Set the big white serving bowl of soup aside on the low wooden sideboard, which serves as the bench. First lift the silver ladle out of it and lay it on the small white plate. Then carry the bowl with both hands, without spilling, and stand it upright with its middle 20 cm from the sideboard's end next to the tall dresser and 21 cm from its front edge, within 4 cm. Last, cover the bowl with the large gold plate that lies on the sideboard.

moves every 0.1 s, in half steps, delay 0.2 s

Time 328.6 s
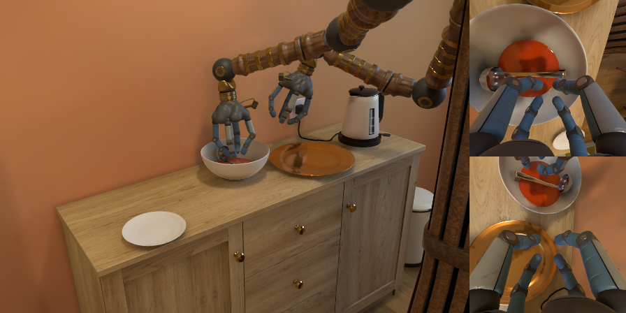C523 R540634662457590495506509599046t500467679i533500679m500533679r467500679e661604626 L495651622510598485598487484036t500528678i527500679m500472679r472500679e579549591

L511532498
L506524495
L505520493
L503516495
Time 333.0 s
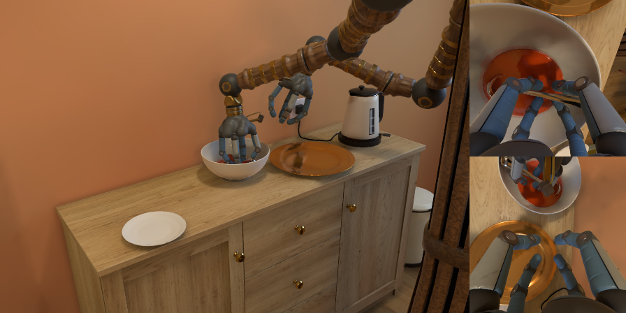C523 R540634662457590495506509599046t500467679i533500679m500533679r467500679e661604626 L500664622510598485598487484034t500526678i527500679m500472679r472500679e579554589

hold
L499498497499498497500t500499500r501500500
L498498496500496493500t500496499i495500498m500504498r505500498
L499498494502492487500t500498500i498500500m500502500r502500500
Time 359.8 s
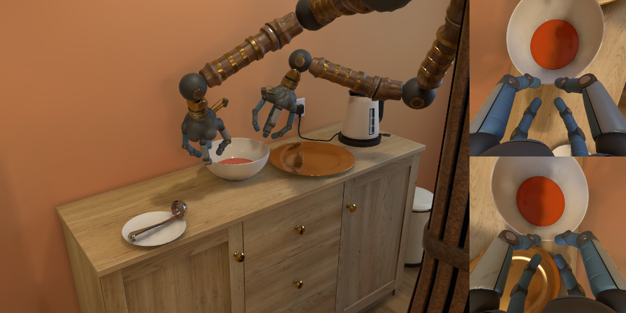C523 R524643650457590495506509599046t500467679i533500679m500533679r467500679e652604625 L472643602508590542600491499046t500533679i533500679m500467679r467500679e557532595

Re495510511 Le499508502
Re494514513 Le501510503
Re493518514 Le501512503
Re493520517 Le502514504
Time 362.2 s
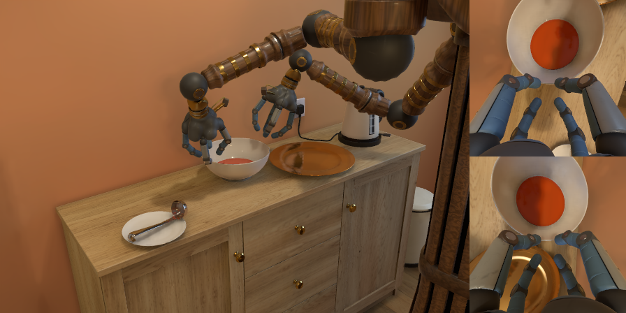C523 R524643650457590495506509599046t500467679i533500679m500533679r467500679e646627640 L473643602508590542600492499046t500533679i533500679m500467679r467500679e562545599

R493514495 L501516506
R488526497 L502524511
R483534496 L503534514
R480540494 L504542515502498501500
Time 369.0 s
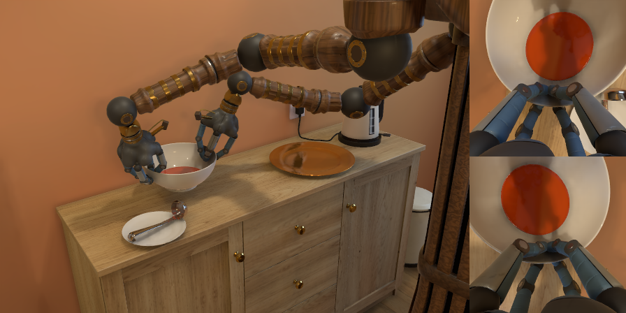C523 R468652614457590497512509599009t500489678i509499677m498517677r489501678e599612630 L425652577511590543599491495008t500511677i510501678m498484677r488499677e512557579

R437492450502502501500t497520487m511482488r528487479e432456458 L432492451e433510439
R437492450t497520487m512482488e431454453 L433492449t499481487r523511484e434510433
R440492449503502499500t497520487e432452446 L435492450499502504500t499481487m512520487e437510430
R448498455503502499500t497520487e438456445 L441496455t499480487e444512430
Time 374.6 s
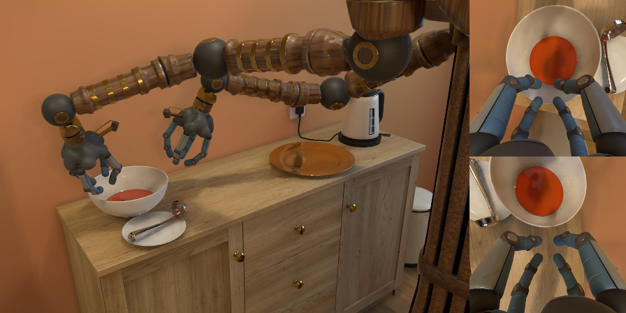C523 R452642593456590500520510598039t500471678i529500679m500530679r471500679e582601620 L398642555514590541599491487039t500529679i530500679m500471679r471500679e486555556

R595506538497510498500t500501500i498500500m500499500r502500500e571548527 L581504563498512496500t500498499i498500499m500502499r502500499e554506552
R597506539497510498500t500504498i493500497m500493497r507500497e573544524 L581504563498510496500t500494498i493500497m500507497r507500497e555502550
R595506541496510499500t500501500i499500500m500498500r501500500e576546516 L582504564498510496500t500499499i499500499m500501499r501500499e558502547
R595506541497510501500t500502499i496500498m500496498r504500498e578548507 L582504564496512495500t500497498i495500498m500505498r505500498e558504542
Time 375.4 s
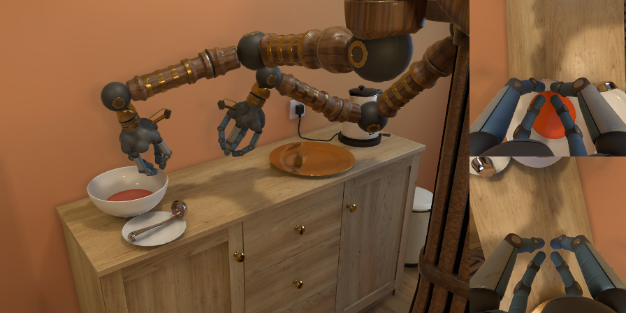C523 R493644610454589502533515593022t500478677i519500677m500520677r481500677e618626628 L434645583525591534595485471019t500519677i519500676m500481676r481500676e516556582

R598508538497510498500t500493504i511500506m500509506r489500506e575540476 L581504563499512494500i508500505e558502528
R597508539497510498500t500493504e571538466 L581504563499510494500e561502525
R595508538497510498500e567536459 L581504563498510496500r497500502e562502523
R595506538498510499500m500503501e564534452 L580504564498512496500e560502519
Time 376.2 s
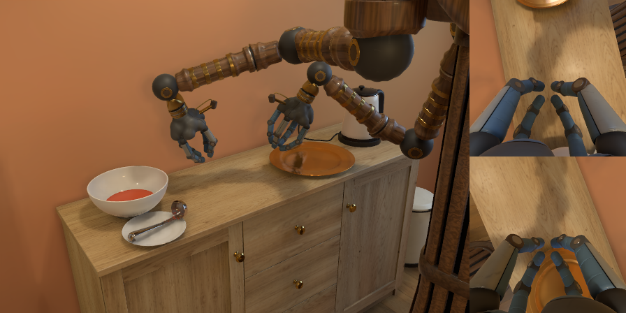C523 R536647628453588504547521586026t500477679i522500679m500522679r478500679e652645610 L470648612535590526588479457025t500522679i522500679m500477679r477500679e546555595

R595508538497510498500e512520419 L579504561498510496500e548502508
R595506538497512498500e499516417 L579504561498510496500e546500507
R593508537497512498500e489510424 L579504561499510497500e543502505
R593508537497510498500 L579506561501510496500e539504503
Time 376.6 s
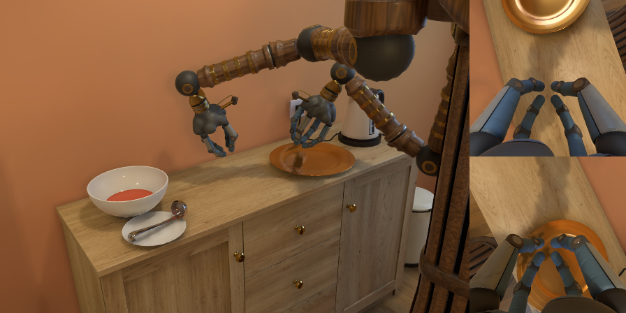C523 R557648637452588505553524582026t500477679i522500679m500523679r477500679e658652589 L488649626539590522583476450025t500522679i522500679m500477679r477500679e560555598

R588506534498510499500 L574506558499510497500e532502503
R560504522 L549504538499508497500
R531504511499504497500 L523500516
R517502507 L510500507
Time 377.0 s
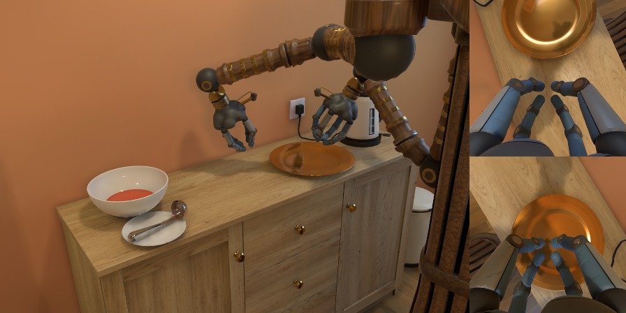C523 R577649646452587507559527576026t500477679i522500679m500523679r477500679e654653572 L506650640542589518579474444025t500522679i522500679m500477679r477500679e570555598

R517500504 L510502507
R517500504500502500500 L513500506500502500500
R517500504e509502508 L514500507
R517500504498502499500e517502514 L513500506500502500500
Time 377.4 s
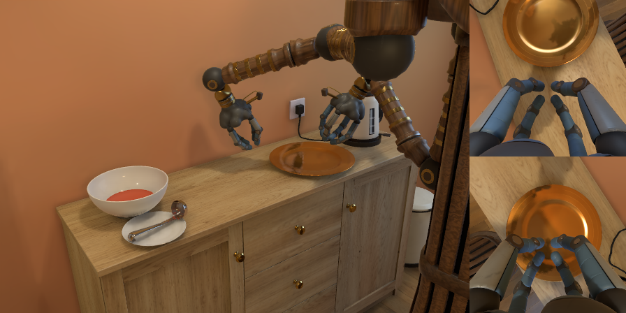C523 R583650648453588507560526575026t500477679i522500679m500523679r477500679e653653571 L510651644544588517577473443025t500522679i522500679m500477679r477500679e572555599

R517500504e517500514 L512500508
R515500506500502500500e513500509 L513500509501502498500
R514500505e512502508 L514502507
R517498504500502500500e510500507 L513500506500502500500
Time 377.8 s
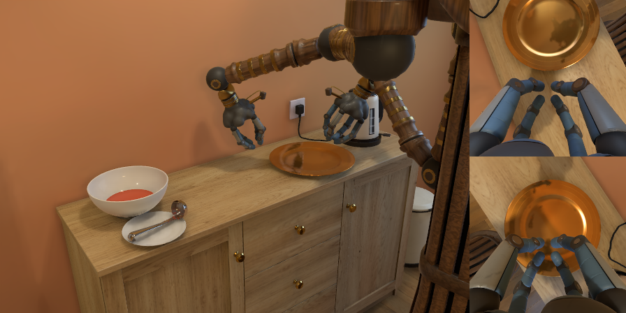C523 R586650650453588507561527574026t500477679i522500679m500523679r477500679e656653572 L513651646544589516577473442025t500522679i522500679m500477679r477500679e574555599

R518500505e510500507 L513502509
R520502506500502500500e511500505 L513504509
R521502505e511500505 L513506506501502498500
R523502506498502499500e510500507 L513506506
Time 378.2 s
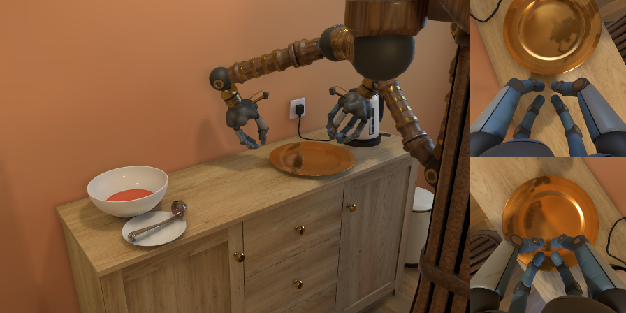C523 R590651652453588507562527573026t500477679i522500679m500523679r477500679e658653572 L516652649544588515576472441025t500522679i522500679m500477679r477500679e575556598

R522502507498504499500e508500506 L512508508
R522502507e509500504 L513508509500500500500
R521502505500502500500e509500504 L514506507500502500500
R521500505500502500500e508500506 L514506507
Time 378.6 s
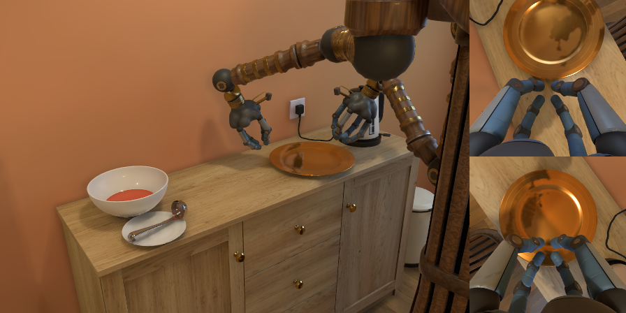C523 R595651654453588508564528572026t500477679i522500679m500523679r477500679e660653573 L519654651545588515575472440025t500522679i522500679m500477679r477500679e576557598

R534508511500504500500e510500500 L515514510
R548524518498504499500 L520528514498502499500
R550534519498504499500 L520532514
R540536515 L513526509
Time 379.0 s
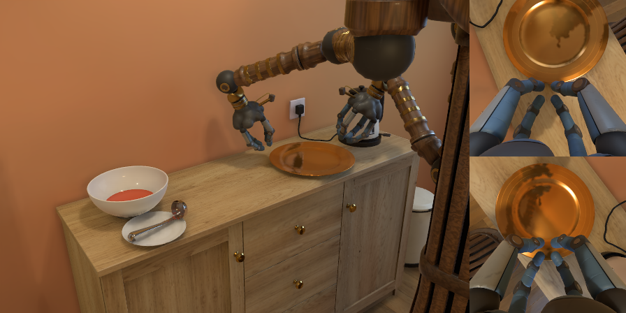C523 R601653656453588508565528570026t500477679i522500679m500523679r477500679e663654572 L522657653545588514574472439025t500522679i522500679m500477679r477500679e577558598

R526532508500502500500 L506514502
R515524503
R507514500
R504506498 L499498497
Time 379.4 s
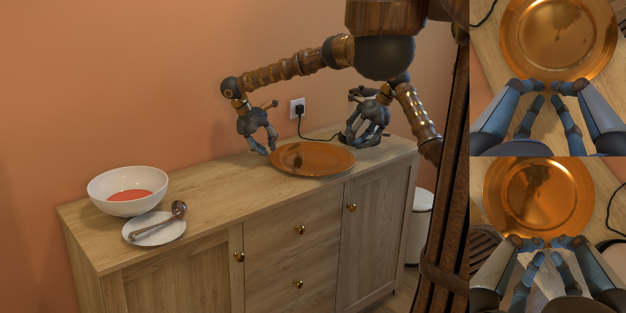C523 R610661660453588508566529569026t500477679i522500679m500523679r477500679e666654568 L525663656546588513573471439025t500522679i522500679m500477679r477500679e577562597

hold
R499498497
hold
hold
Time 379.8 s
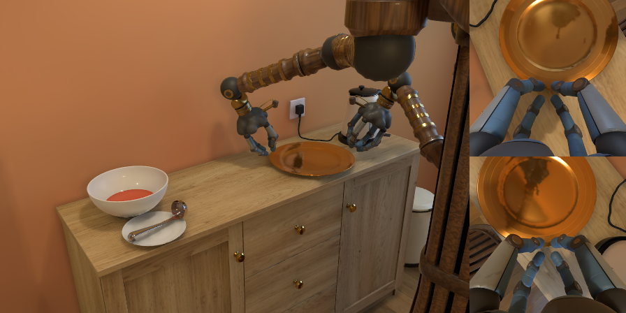C523 R611663660453588508567529568026t500477679i522500679m500523679r477500679e667654567 L525663656546588513573471439025t500522679i522500679m500477679r477500679e577562597

hold
R498496496
hold
hold
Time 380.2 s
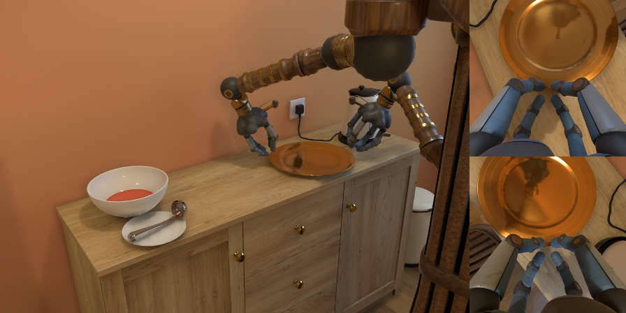C523 R611663660453588508567529569026t500477679i522500679m500523679r477500679e667654567 L525663656546588513573471439025t500522679i522500679m500477679r477500679e577562597

R499500497 L499500497
R499504497 L499504497
R499508497 L501508496
R501514496 L501514496
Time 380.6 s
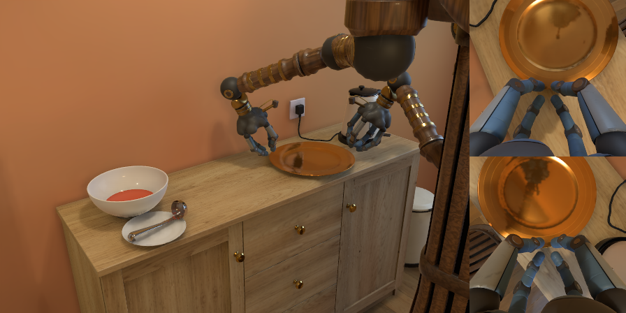C523 R610663660453588508567529569026t500477679i522500679m500523679r477500679e667654567 L525663656546588513574471439025t500522679i522500679m500477679r477500679e577562597

R501522496 L502520497
R499524497 L501524498e488512497
R499524497 L499524497e485510497
R499520497 L501520496
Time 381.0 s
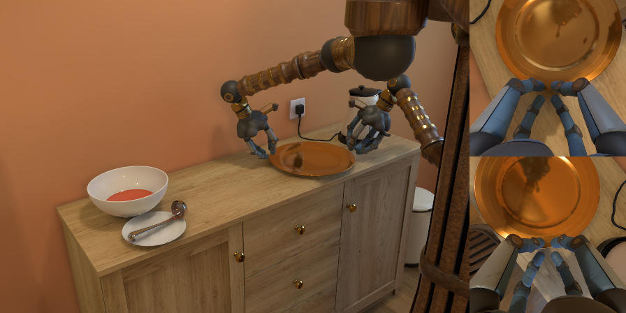C523 R610666660453588508567529569026t500477679i522500679m500523679r477500679e668653565 L525666656546588513573471439025t500522679i522500679m500477679r477500679e576564597

R501516496 L501516496
R501512498 L499512497
R501508498 L501508498
R497502498
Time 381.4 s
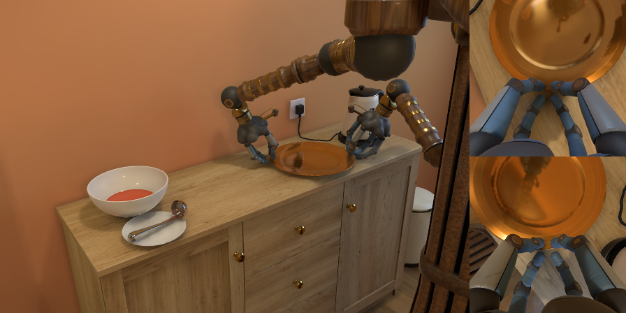C523 R610671660453588508567529569026t500477679i522500679m500523679r477500679e669653562 L525672655546588513573471439025t500522679i522500679m500477679r477500679e574566597

L504504498
R491500499 L508504498
R487500498 L513504499t500501501
R485500497 L516504499t500502501
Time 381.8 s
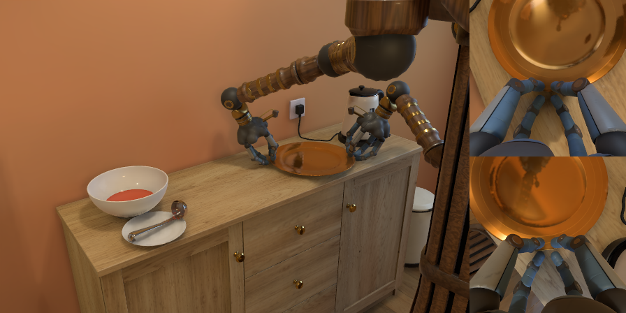C523 R610672660453588508567529568025t500478679i522500679m500523679r477500679e669653562 L526672656546588513573470439025t500522678i522500679m500477679r477500679e574567596

R483500496 L517502497
R485500497i501501499 L514502497
R487500498r501497500 L513502499t500502501
Rr501495500
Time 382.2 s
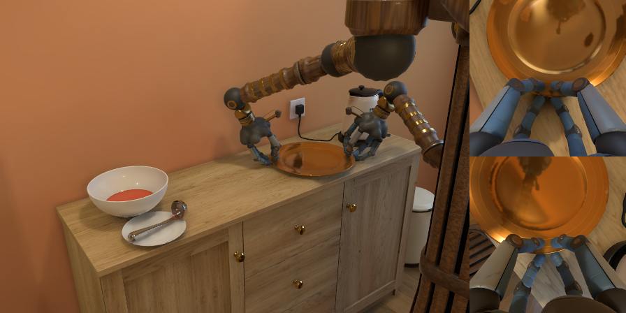C523 R608673659453588508567529568026t500477679i522500679m500523679r477503679e669653563 L528672656546588513574471439026t500522679i522500679m500477679r477499679e576567596

R489500498 Lm501503499r500503500
Ri500499500r501493500 Lr500504500
R492500497m501497499r502492500 Lm502503499
Lt500499500m502504499r500505500
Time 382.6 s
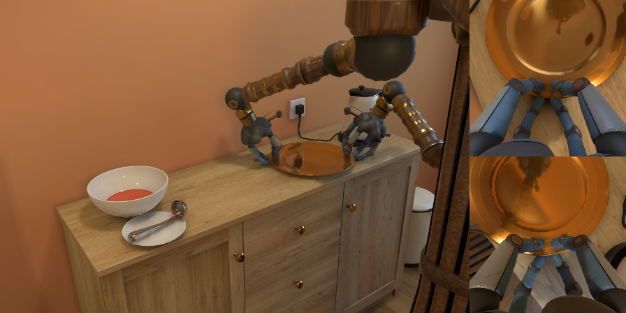C523 R607672659454588508567529568027t500477679i523501678m499524679r476504679e669653563 L529672655545588513574471439029t500524679i522500679m499475679r477498679e577567596

R492498497r502491500 L510498500r501505501
R491496496i500500501m502496499r503490500 L510496500m503504499
R491490496 L513492499r501506500
R491484496r504491499 L513484499m503505498
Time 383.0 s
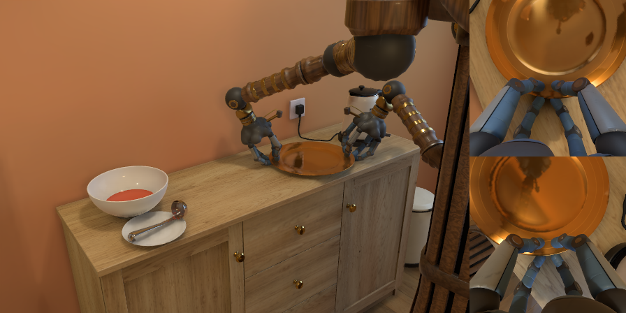C523 R607672660454588508567529568028t500477679i523500678m499525679r476503679e669653563 L529672656545588513574471439029t500524680i522500679m499475680r476498679e578567596

R491474496t500499501m504494498r506493497 L513474499r503506499
R492466494r507494497 L511464498501500498500t500500499m504506497
R493462495m505493497r509494496 L508460498m505507497r505506498e507474505
R492460497i499501500 L508460498r506505498
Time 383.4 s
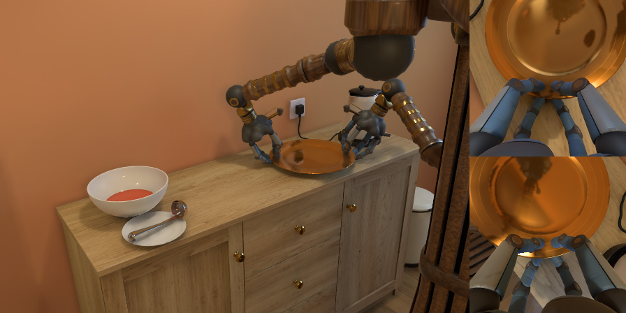C523 R606669660453588508567529568028t500478678i523500679m498526680r473499681e668653564 L529670656545588513574471439028t500523679i522500679m498475680r474499680e580565597

R494466498m506492496r510495495 L508466498t500499500m505508497r507505497
R495474497t500498501r511495494 L508474498m506509496
Rm506491496r512495494 L509484501r508504496
Rm506491495r512495493 Lr509504496
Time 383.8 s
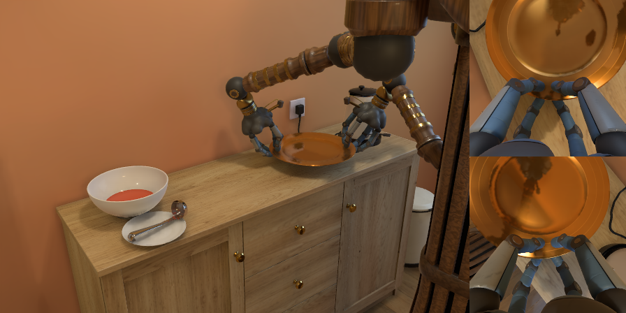C523 R606662659453588508567529568028t500478679i523500679m498525680r473499681e666654568 L530662656545588514574471439029t500523678i522500678m498475680r474501681e582560598

R492496497m507490495r513495493 L508496498m506510495r509504495
Rr514496493 Li501499501m507511495r510504495
Rm507489494
Ri499501499r515496492 Lr511504495
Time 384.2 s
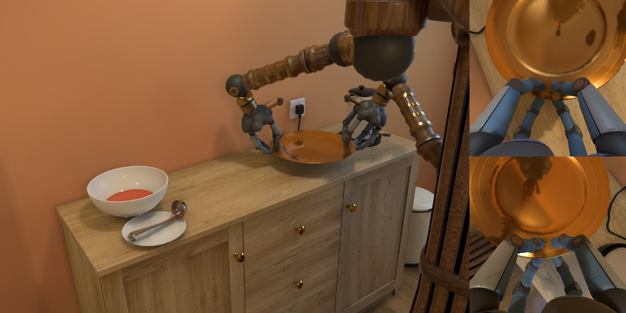C523 R606660659452588508567530568028t500478679i523500679m498525680r473499680e665654569 L530660656546588513574471439028t500523679i523500679m498474680r474500681e582560598

R489496495501498498500t500497501m508488494r516496492 L506496495m507512494r512504494
R481494492m508488494 L500492490m508513494
R472490488501496498500t500497502r517496492 L491488484500498500500r513504493
R461486486501494498500t500497502m508487493r517496491 L483486479500496500500m508514493
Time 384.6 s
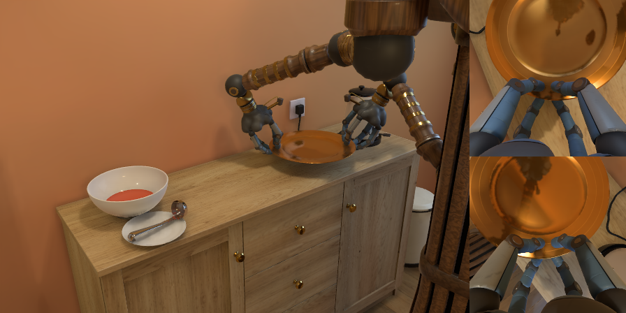C523 R605660659452587508566530568028t500478678i523500679m499525680r474500680e665654569 L529660655546588514574471439028t500522679i523500679m499474680r474500680e581559598

R450480481501492498500r518496491 L474482470500496500500t500500501m508514493r514504493e489490502
R440478478501492498500i498501500m508486493 L464478464500494500500t500501501m508515493e481486504
R432474475501490498500t500496503m509485493r519495490 L457474456500494500500m509515492r515505492e479488503
R423470471499488497500t500495503m509485492 L449470451500492500500i500499500m509516492e474490502
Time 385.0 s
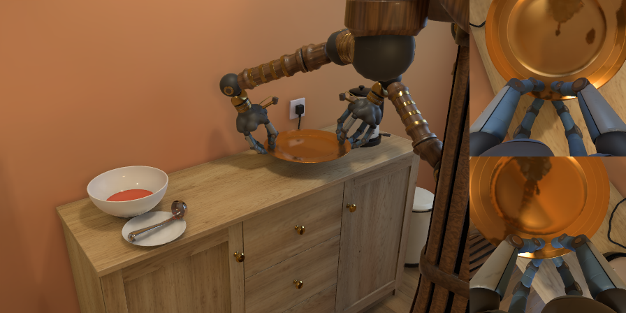C523 R599658657452587507564530571027t500478678i523500679m499525680r474500680e664654571 L523658651545588515576471442028t500522678i523500679m499474680r474499680e579558598

R419468469499488497500r520495490 L446468448500492500500t500502501m509517491e470490501
R421470470501488498500m509484492 L446470451500492500500r516506492e468490500
R439478475m509483491r521494489 L464478464500494500500m509518490r516506491e476492500
R459486482501494498500t500494503 L483486479t500503501r517506491
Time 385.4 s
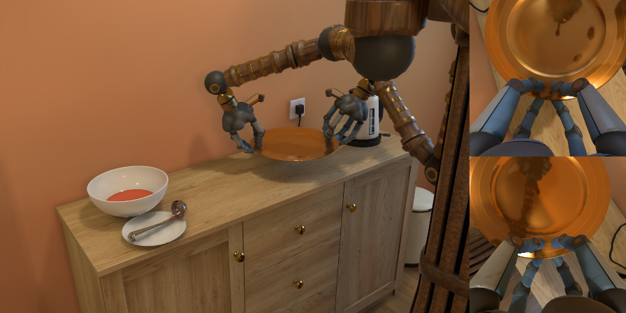C523 R585652652452588504560530575028t500478678i523500679m499526680r474501680e658653577 L510652640544588518580471447028t500522678i523500679m499474680r475499680e573555599

R467488485m509482491r522494488 L491488484500498500500m510519490
R469490486501494498500m510482490 L493488485t500503502r518506491
R469490486i497500500m510481490r523494488e487496525 L493488485501500503500r518506490
R467488485499496497500t500494503r523494487e492496529 L491488484501498503500t500503502m510520489
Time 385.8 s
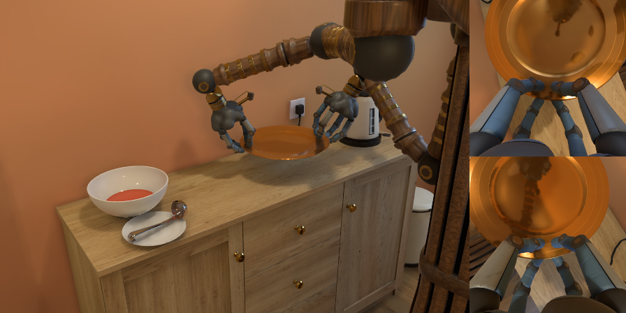C523 R576648649451587502557530577028t500478678i523500679m499526680r474501680e655653580 L502649634544588520582470451028t500522678i523500679m499474680r475499680e568554599

R455484481499494497500m510480490r524494487e489492541 L481484478500496500500i499498500r519506490
R434476472499490497500i497502499m510480489e480490557 L462476464500494500500m510521489
R416472467501486496500r524494486e471486567 L446472451502492501500m510521488r520506489
R413472465502486497500i498504498e463484564 L443474449502492501500t500504502m511522488
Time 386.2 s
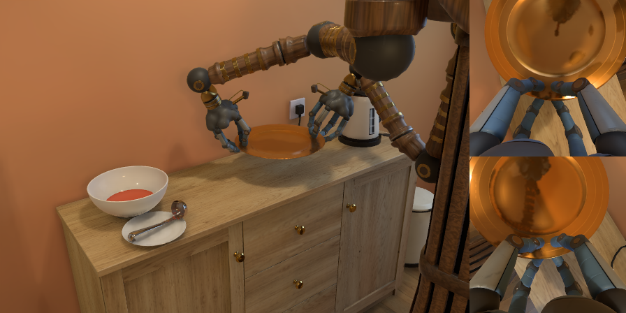C523 R571646647451587501554530578029t500477679i523498679m500525680r475501680e654652584 L497646630543588522583470453028t500522679i523500679m499475680r475499680e564553598

R412474462501488498500i498504499m510479488r525493486e460482558 L441476448499492502500r520507489
R412478462499488497500 L442478446499492502500r521507488
R411482463502486497500i497505499r525493485 L442482446499490502500m511523487e447498488
R408488461502486497500m509478488r526493485 L441488445499490502500r522507488e444498486
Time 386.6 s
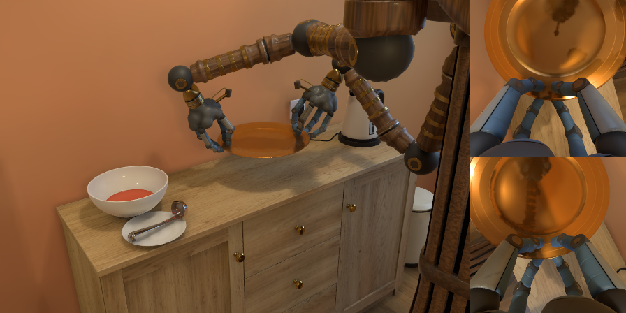C523 R554641641451587497548530582028t500477679i523498679m500525680r475501680e648650595 L481641618541588525587471459028t500522678i523501679m499475680r475499680e553551597

R405490459501486498500t500496502 L438490445499490502500t500504502i498497500e438504481
R402494459501486498500i497506499m510478487e452470549 L436492444499490502500m511524486e439506480
R402498459504486498500m510477487r527493484 L437496443501490503500m512524486r523507487e436508476
R405500459504486498500i497506499 L439500444501490503500t500505503e436508473
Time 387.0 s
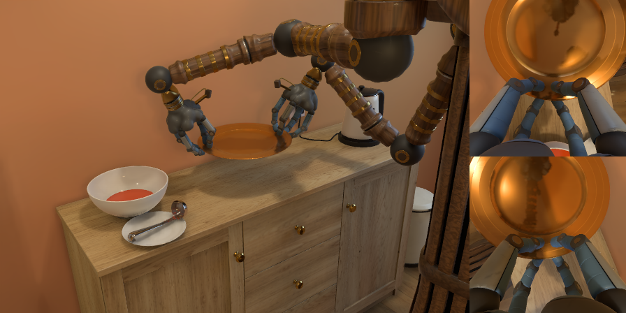C523 R535638635452587492541530586028t500477679i523498679m500525680r475501680e639645604 L465638606539587528590470467028t500522678i523501679m499475680r475500680e539550593

R403498458501486498500i497507499r528492484 L438498445499490502500m512525486e440504471
R403498458501486498500m510476486 L438498445499490502500m512525485r524506486
R401496457504486498500r528492483 L438498445501490503500
R402496455504486498500 L438498445501490503500m512526485
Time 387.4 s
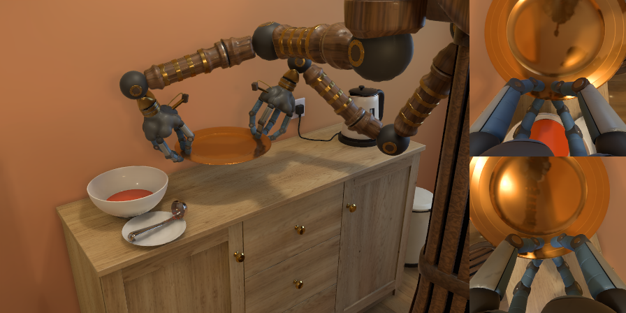C523 R515638628453587487532531590028t500477679i523498679m500525680r475501680e628639613 L449638592537587532592470475028t500522679i523500679m499475680r475500680e523551586

R404498456503488499500i497508499m510475486r529492483 L439498448498490503500i498497500r525506486e441504459
R404498456503488499500m510475485 L439498448498490503500m513526484e444498457
R404496456504486498500r529491482 L440496449499490504500r526506485
R401496457504486498500i497509499m510474485 L440496449499490504500m513527484
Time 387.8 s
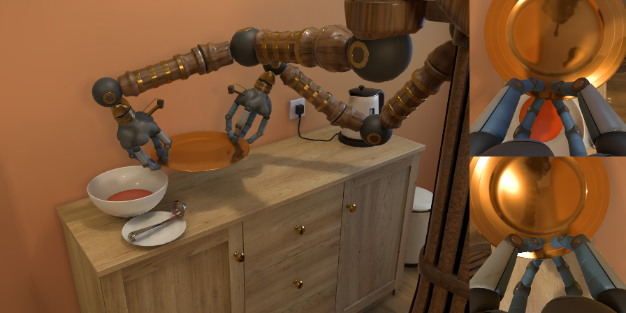C523 R495638620454587483524530592028t500477679i523498679m500525680r475501679e615632617 L432638578534587535594469484028t500522679i523501679m499475680r475500680e507552576

R402496455503486499500r530491482e419436508 L439496451499490504500m513527483
R402496455503488499500t500496503m510474484 L439496451499490504500r527506484
R404496456504488498500i496510499m510473484 L441496452498490503500t500505502i498496499m513528483e445504438
R403496453504486498500r531491481e409426474 L441498452498490503500e449504433
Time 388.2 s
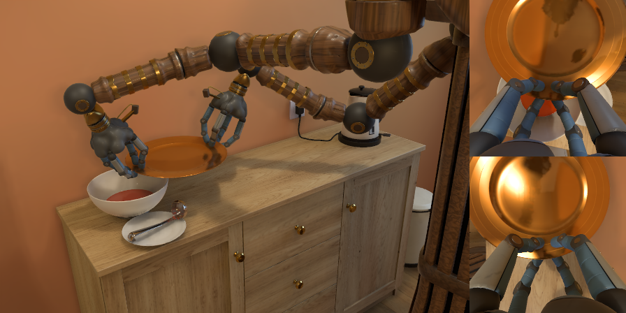C523 R474638613456587479515531594028t500477679i523498679m500525680r475501679e600621619 L415638565531587538595470493028t500523679i523501679m499475680r475500680e493553564

R406496453504488498500r531490481 L442498453499490504500m514528482r527506484e454510432
R412500455506488499500i496510499m510472483 L447500457499490504500e457510432
R422504459506490499500t500496502r532490480 L454504464499492504500m513528482r527506483e465510435
R433508464504492498500i496511499 L463508472499494504500i497495500m513529482
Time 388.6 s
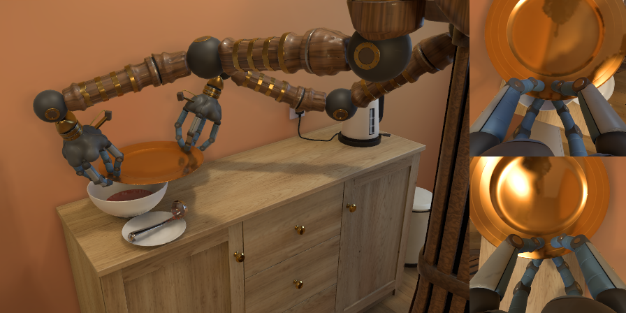C523 R454639605458587474507531595028t500477679i523499679m500525680r475501680e584607616 L399638552528587541595469501028t500523679i523501679m499476680r476500679e480554547

R447510468506494499500 L472512481498496503500t500503502r528506483
R459516472507494497500t500497502m510471482 L481516489498498503500i496495499m513529481
R471518478i496511498r532490480 L491520496498498506500
R484520481r533490479 L499522504t500502502r528505483
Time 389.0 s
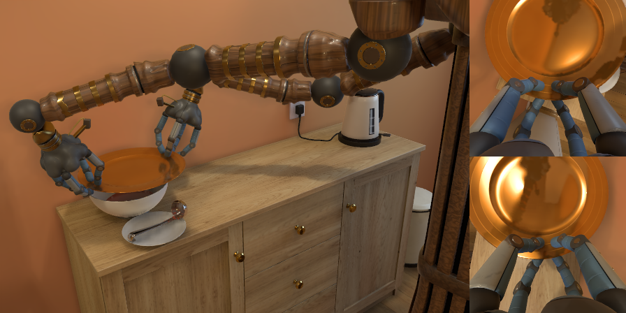C523 R439641600459587471500531595028t500477679i523499679m500525680r476501679e572594610 L388641543525587543595469508029t500524679i524501679m500476679r476500679e472556531

R493522485i496512498m510470481 L506520509
R497518486r533489479 L509518511m514530481
R500514486 L511514512t500502501m514530480r529505482
R499508487m510469480r533489478 L511510512i495494499
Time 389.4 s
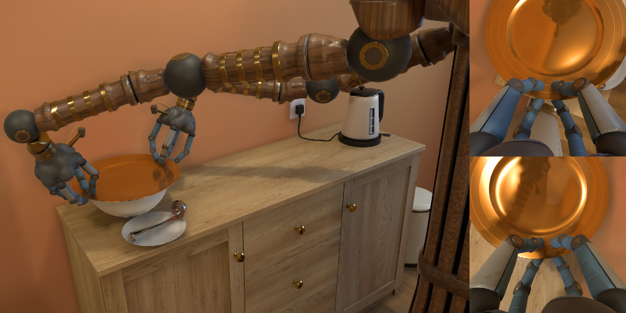C523 R435647599460587471499531595028t500477679i523499679m500525680r476501679e569590607 L385647541524587543595469509028t500524679i524501679m500476679r476500679e470560525

R497504486i496513498r534489478 L509506511m513531480
R497500486 L509502511t500501501
R499498487t500492502i501513498m510474481r529489479 Lt500506501i501494499m514526481r524505483
R501498488505498496500t500488501i505512498m510477481r526489479 L509498511t500510501i504494498m514523481r521505483
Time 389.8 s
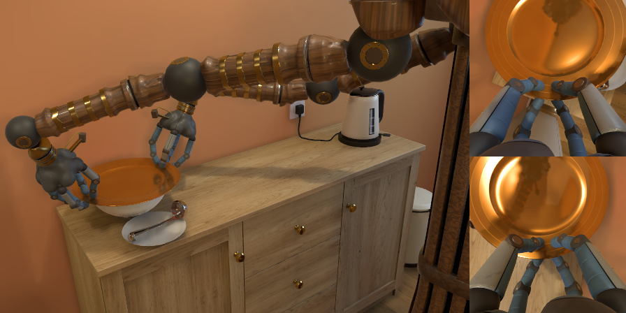C523 R435650598459587471498531595028t500477679i523499679m500525680r476501679e569591606 L385650541524587544595469509029t500524679i523501679m500476680r476500679e470562523

R502498489t500490502i503512499m510475481r527489479 L508498510t500508501i502494498m514524480r522505483
R503496492505500496500t500485502i509512500m510483484r520490482 L505496506t500513502i508493500m513518483r515505486
R503496495t500481502i516512502m509491487r511490486 L503496502t500520502i515493501m513510486r507505488
R505496496t500475501i523512502m509500490r503491489 L503496499t500526502i523493501m513502489r498505491
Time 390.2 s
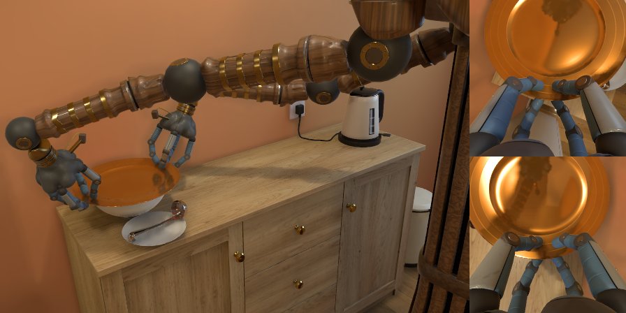C523 R435650598459586471498531595032t500472678i525500676m500523677r477499677e569591606 L385650541524587544595469509031t500526677i525501677m501476677r477500677e470562523

R507498497t500480501i525512504m508504493r497491493 Lt500523501i524493502m512498491r493505494
R507498500t500488499i520509503m507506496r493493497 L504496501t500513501i516497502m510494497r490503499
Rt500496499i512501503m499506502r492500504 Lt500504500i502504501m498490505r486499506
Rt500511498i493493500m493500504r496507506 Lt500493500i498505501m490484510r486496509
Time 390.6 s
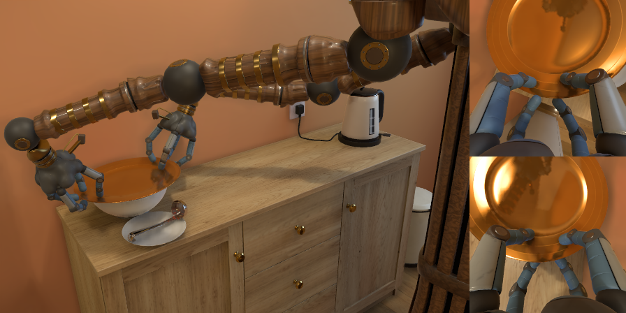C523 R436650598459587471498531595061t500447679i542506676m507528671r478493668e569592606 L385651541524587543595470509056t500551679i545495677m511476668r476504668e470562522

Rt500521496i476491494m492491501r507508502 L504496498t500489500i496505500m488485509r488495508
Rt500527492i465493487m494479493r520506493 L504496498t500493500i496502500m491489506r493496505
Rt500517494i475497490m498482493r518503493 Lt500495500i496501500
Rt500493504i514499506m499521507r477501507 Lt500496498i493500498m498506499r505500499
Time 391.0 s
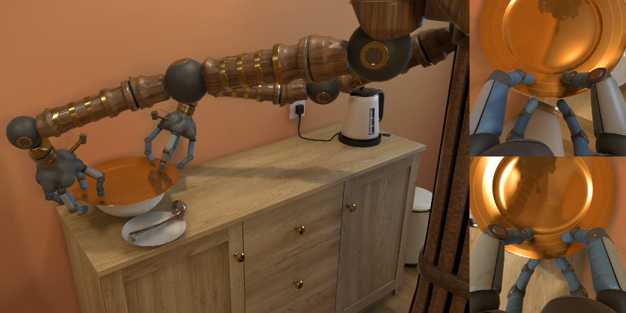C523 R436651598461588472498529596058t500454677i542503677m502531674r470497674e568591606 L385651541523588542595471509070t500549679i548499679m504460676r460502676e470562523

Rt500486507i525501511m501528509r470500509 Lt500498500i499500501m499501501r500500501
R507498500t500486507i527502511m501531509r467500509 L509494501t500497499i497500499m500504499r503500499
R512496501t500496502i509501503m501510503r486500503 L512494501t500494499i493500498m500507498r507500498
Ri499500499m500498499r502500499 Lt500500501i501500500m500498500r498500500
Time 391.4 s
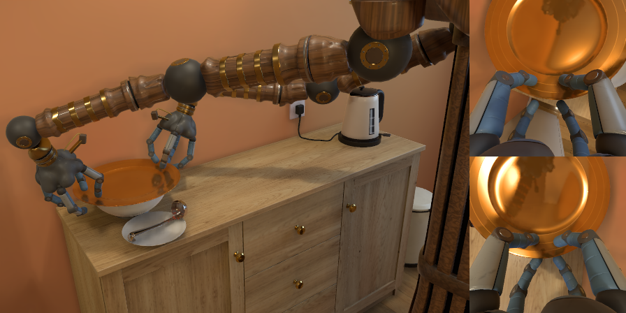C523 R436651598461588472498529596059t500459677i537499677m500538677r462500677e568591606 L385651541523588542595471509065t500543678i542500678m500459678r459500678e470562523

Rt500502499m500493498r508500498 Lt500502501
Li505500502r494500502
hold
hold
